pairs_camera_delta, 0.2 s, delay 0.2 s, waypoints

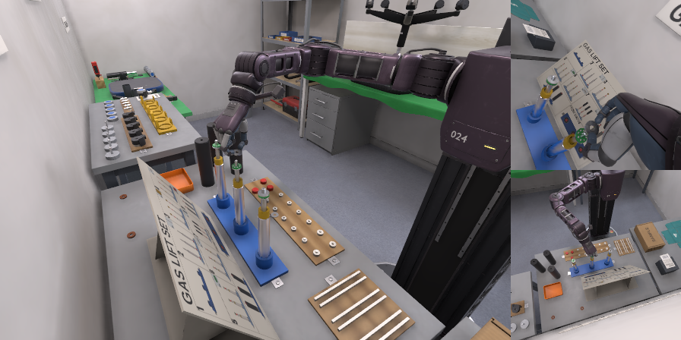R -47 -41 618, 5 85 53, -60 45 -66, 9, tips 15 23 91, 15 53 91, 5 37 56, -8 35 50, -18 34 45. Base. Camera 561, -2 -84 -54

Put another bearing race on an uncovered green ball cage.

position x=-3 y=+16 z=+11 rotation rx=-3.9 ry=+3.3 rz=-4.8 grip=-9 thumb thumb_x=-1 thumb_y=+2 thumb_z=-1 index index_x=+0 index_y=-5 index_z=-2 middle middle_x=+0 middle_y=+0 middle_z=+0 ring ring_x=+0 ring_y=+0 ring_z=+0 little little_x=+0 little_y=+0 little_z=+0 | base forward=+0 left=+0 turn_left=+0.0
